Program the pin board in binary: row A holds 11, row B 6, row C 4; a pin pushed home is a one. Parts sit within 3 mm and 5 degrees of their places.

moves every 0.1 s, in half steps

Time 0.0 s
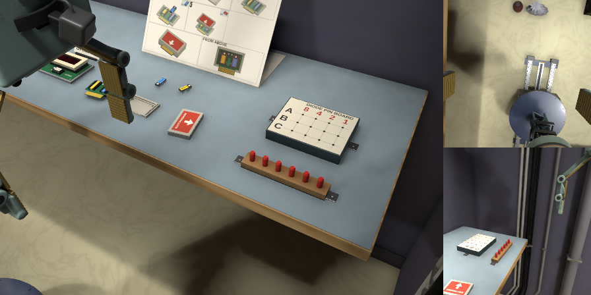C545 R452593337500600500449500414176e365428343

R500500500500500500460
R507502506500500500460
R514506516500500500460
R532514536500500500460
R549522555500500500460
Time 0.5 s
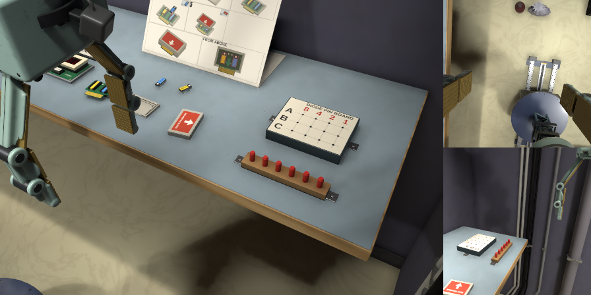C545 R456595342500600500449500414130e369429345

R562530569500500500460
R568532576501500498460
R570532579502500499460
R572532579502500499460
R572534578503500497460
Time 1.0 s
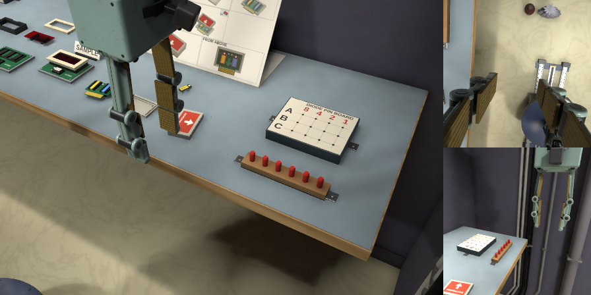C545 R475603362498600499448498414058e387438354

R570532579503498497460
R570532577503498497471
R572532579
R570534579
R570534577
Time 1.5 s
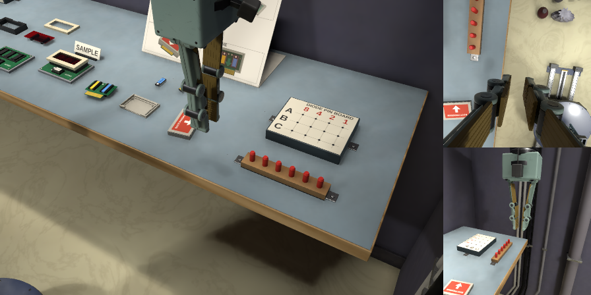C545 R493612383498600499449498414022e405450366

R571542575
R568548572
R559560566
R551570557
R539572541
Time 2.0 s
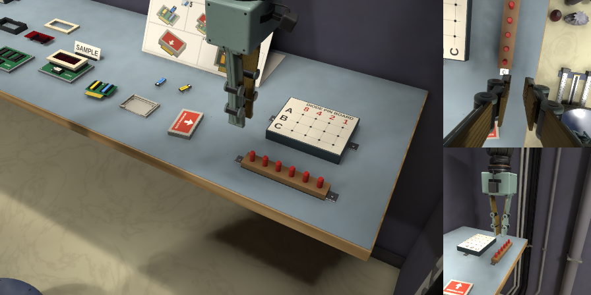C545 R509627401498600499449498414022e421466377

R524568525
R511552511
R505534503
R500518500
hold
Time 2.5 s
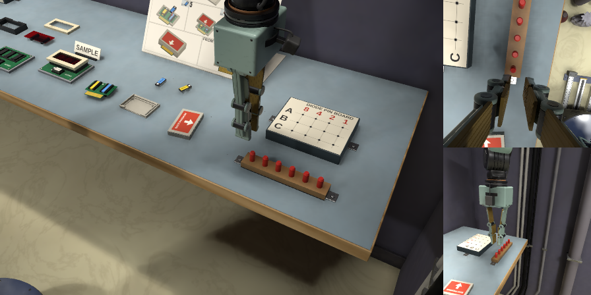C545 R511638403499600500449499414022e428474380

hold
hold
R502502501
R504516501
R508532500
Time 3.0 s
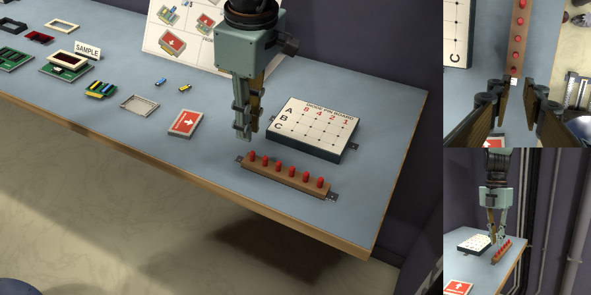C545 R512640403500600500449500414022e428474380

R514550502
R516560502
R512562503
R508552502
R504536501
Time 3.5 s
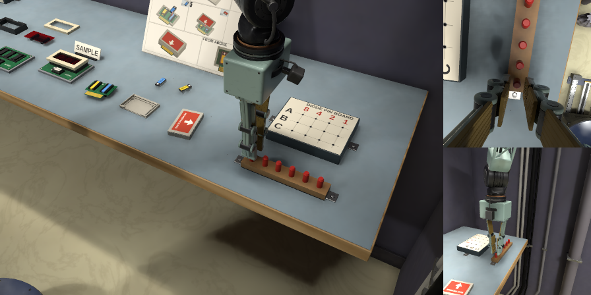C545 R515654404499600500449499414022e436484382

R500522500
R498510499
hold
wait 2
R500500500500500500478
hold
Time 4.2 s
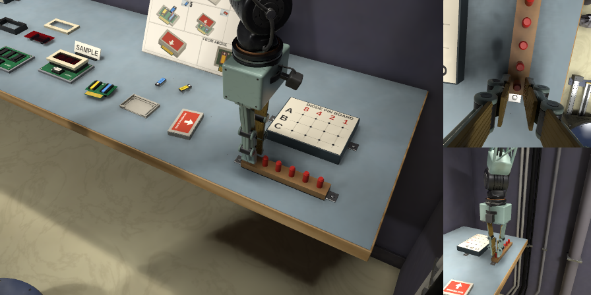C545 R515656404500600500449500414022e437486382

hold
hold
hold
hold
R500492500
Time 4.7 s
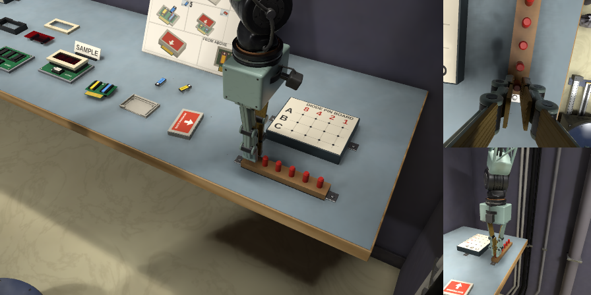C545 R515656404500600500449500414011e437486382

R500480500
R501460502
R507440506
R521436522
R542450544
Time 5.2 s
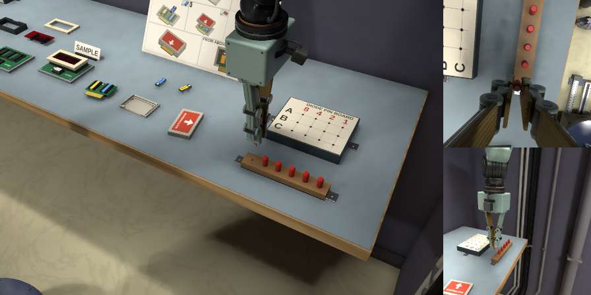C545 R517644406500600500449501414011e433480382

R561478564
R569496573
R573502576
R574504578
R572504578
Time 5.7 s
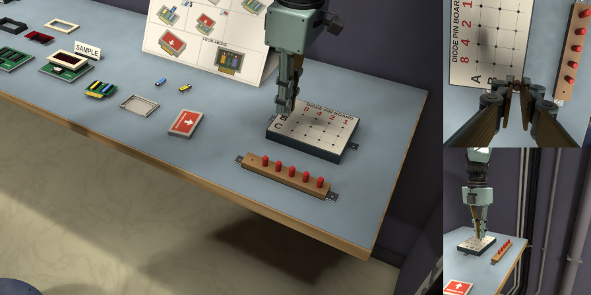C545 R536641426498600499449498414011e440495392

R569504573
R559512564
R547522548
R531528531
R514526516
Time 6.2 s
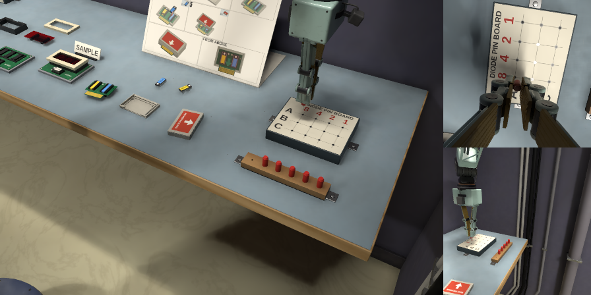C545 R548645439498600499449499414011e448513400

R505518505
R502508501
hold
hold
hold
R500510500
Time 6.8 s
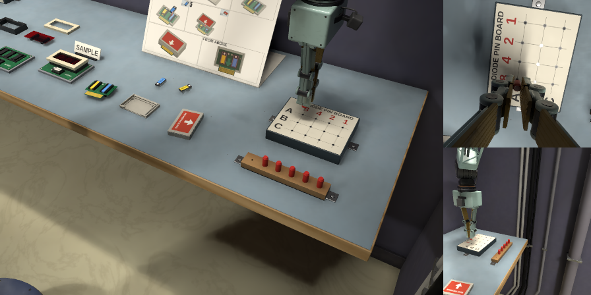C545 R549646439500600500449500414011e448513401

R499518502
R499524502
R500522500
R500524500
R500526500
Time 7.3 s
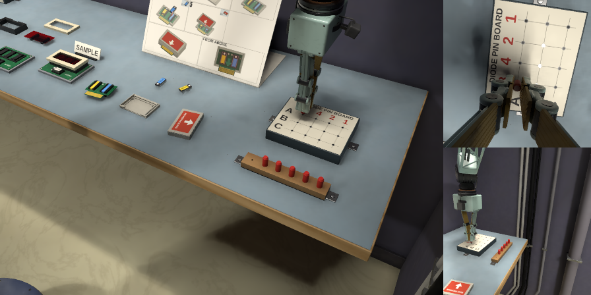C545 R548652439500600500449500414011e449516401

R500530500
R500530500
R498532499
R498524499
R500504500
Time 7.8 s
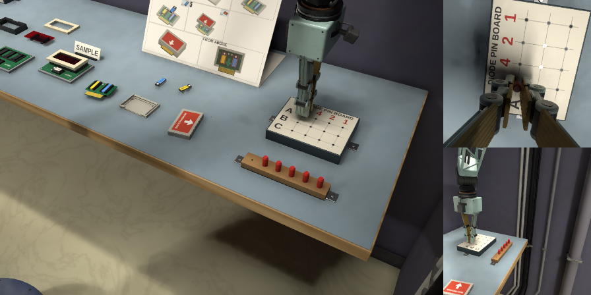C545 R548654439500600500449500414011e450517401

R500492500
R500490500
hold
hold
R500500500
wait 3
R500500500500500500510
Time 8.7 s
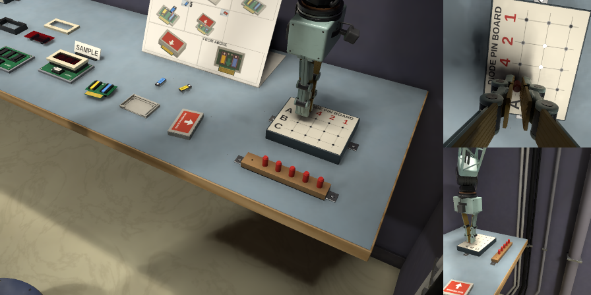C545 R548654439500600500449500414011e450517401

R500500500500500500506
hold
hold
R500492500
R500476500
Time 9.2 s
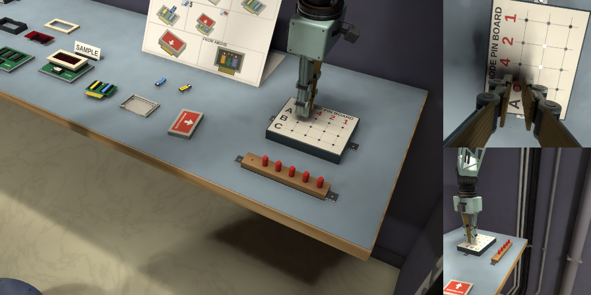C545 R549653439500600500449500414017e450517401

R495460495
R486454482
R471462461
R455476436
R446490417500502500504
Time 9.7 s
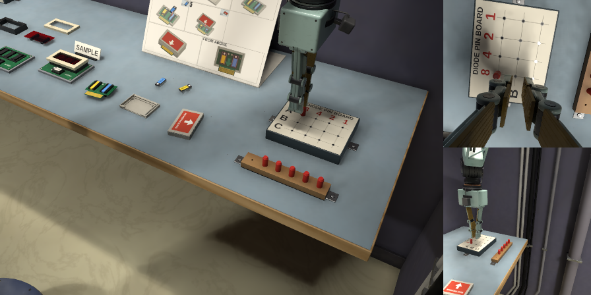C545 R543644431501600500449500414017e444504396

R441498412
R441498413
R440500413
R442504414
R449518422
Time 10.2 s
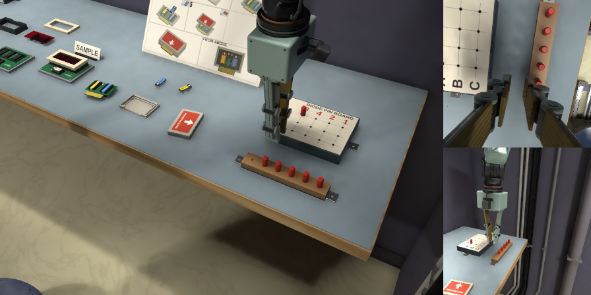C545 R526645406502600501448502414021e437486383

R460536442
R478550467
R494550490
R500540500
R500522500
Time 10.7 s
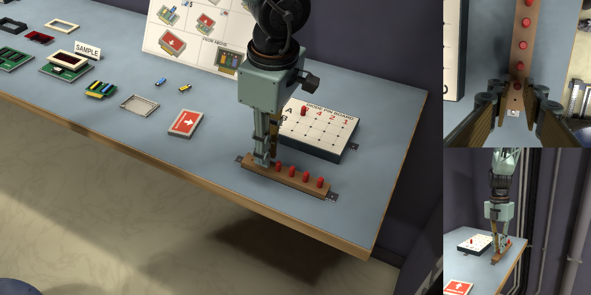C545 R522656400500600500449500414021e439488379

R500508500
hold
hold
R500500500500500500478
R500500500
hold
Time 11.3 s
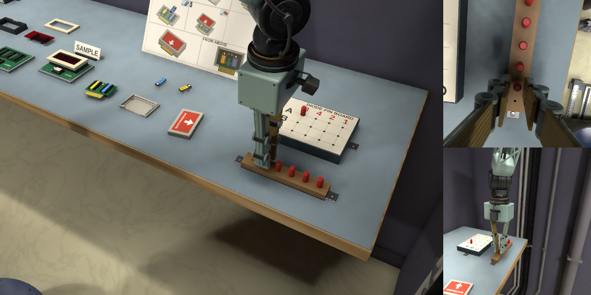C545 R522656400500600500448500414016e440489380

hold
hold
hold
hold
R500488500
R500474500
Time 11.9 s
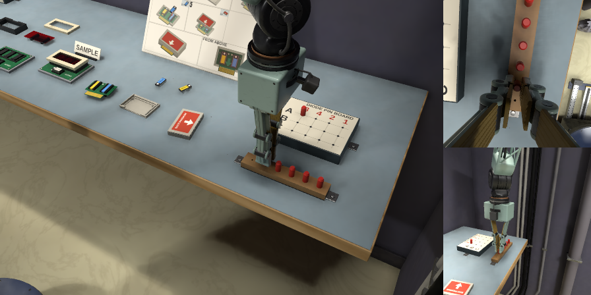C545 R522655400500600500448500414011e439488380

R503450503
R512434509
R534438526
R562462546
R579488559
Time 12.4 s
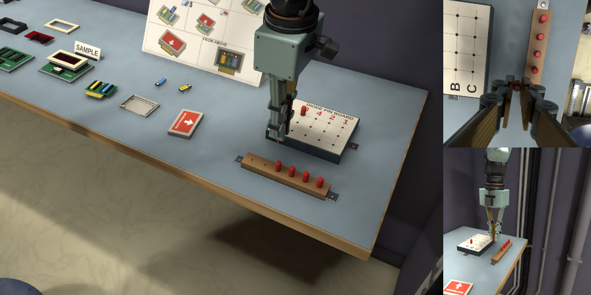C545 R529641405500600500448500414011e437486381

R585498562
R588502565
R588504565
R586506565
R583506560
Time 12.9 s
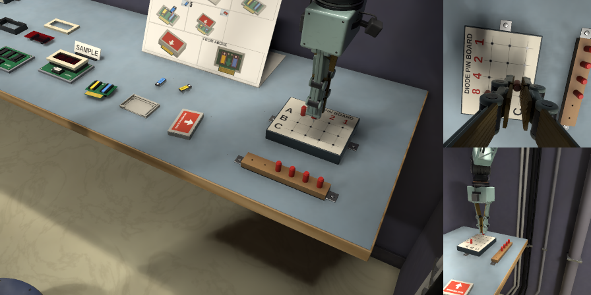C545 R553641423498600499448498414011e449509391

R571516550
R554526539
R533530525
R516524510
R506514502
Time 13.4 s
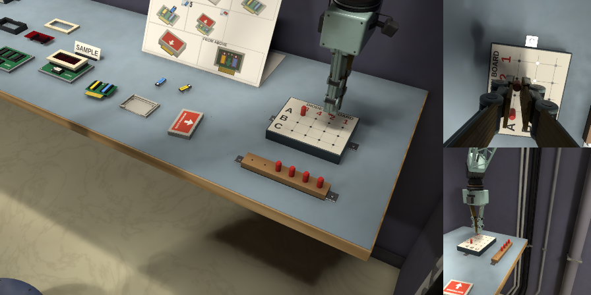C545 R563646431500600500449500414011e456528396

R500506500
hold
hold
R502508501
R502518501
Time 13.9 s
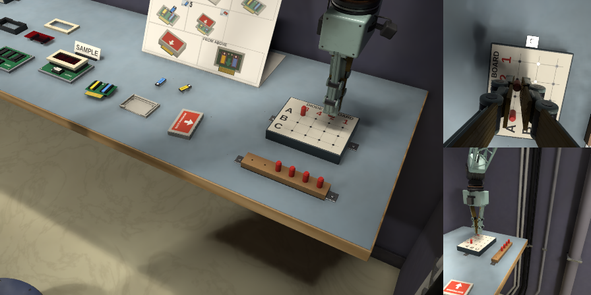C545 R563647431500600500448500414011e456527396

R502524501
R501522498
R501524498
R500526500
R500528500
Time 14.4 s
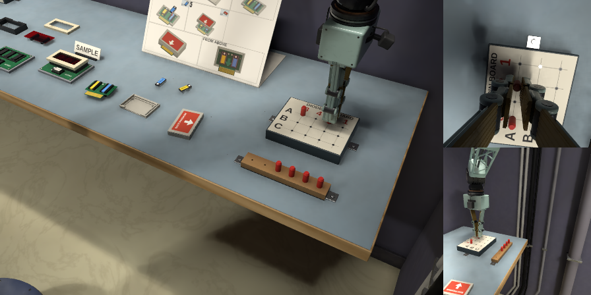C545 R563653431500600500448500414011e457530396

R500528500
R500522500
R500520500
R500508500
R500496500
R500494500
